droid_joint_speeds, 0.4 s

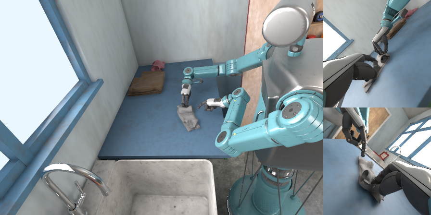R joints 47 34 -33 58 108 -82 -89, 519 -215 880, 2 43 -90, 5 90 43, 0, tips 14 37 125, 21 50 126, 5 51 125. L joints 46 -11 -91 95 -18 -102 84, 371 -148 890, 34 -3 -94, -94 8 -34, 0, tips 33 -78 95, 29 -110 121, 5 -40 64. Torso joints 328. Base. Camera 248 707 1634, 34 -72 -61, -94 -30 -17

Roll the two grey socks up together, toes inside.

[0.17, 0.10, -0.20, 0.31, -0.33, 0.00, 0.39, 1.00, 0.000, 0.000, 0.000, 0.000, 0.000, 0.000, 0.000, 0.000, 0.000, 0.00, 0.00, 0.00, 0.00, 0.00, 0.00, 0.00, 1.00, 0.000, 0.000, 0.000, 0.000, 0.000, 0.000, 0.000, 0.000, 0.000, 0.000, 0.000, 0.000, 0.000]
